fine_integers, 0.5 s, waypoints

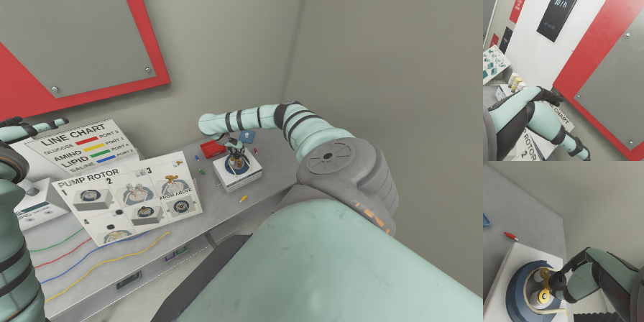R 401 -379 158, 0 0 -100, -75 -66 0, 12, tips 13 22 104, 13 57 105, 5 37 52. L 508 45 522, 62 -75 -22, -76 -65 8, 81, tips 13 10 103, 18 -89 104, 3 -89 105. Base. Head -45 52. Camera 48 -55 724, 44 -44 -79, -71 -71 0
40138,-37893,15785,28631,-12894,-32,1237,1321,2218,10422,1327,5692,10529,539,3738,5246,50754,4548,52206,19187,-8088,14853,8060,1270,1027,10333,1784,-8897,10429,342,-8945,10526,0,0,0,-7839,9029

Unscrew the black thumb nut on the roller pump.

40151,-37788,15861,21870,-22545,-68,1801,1394,1859,10448,1326,6097,10553,538,3744,5330,50712,4600,52223,19155,-8092,14890,8060,1269,1025,10334,1784,-8896,10429,342,-8945,10527,37,3,-1,-7824,9014
